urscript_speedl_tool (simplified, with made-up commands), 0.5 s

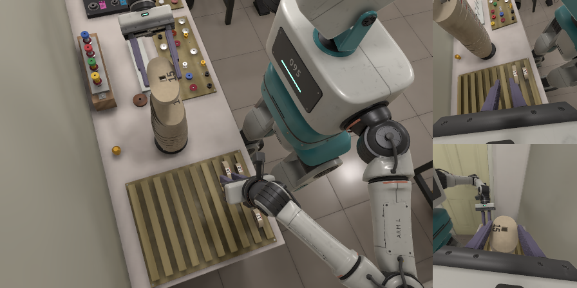R -76 679 467, 30 37 -88, -95 9 -29, 70. L 113 906 282, -26 86 44, 95 14 28, 25. Base. Camera 1057, 8 92 40, 100 -8 0

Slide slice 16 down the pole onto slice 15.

right: speedl(in_tool([-0.046, -0.007, -0.007, 0.02, -0.03, -0.17]), a=5)
right: rq_move(125)
left: speedl(in_tool([-0.070, 0.077, 0.149, -0.16, 0.01, -0.20]), a=5)
left: rq_move(204)
set_base([0.000, 0.000, 0.000])
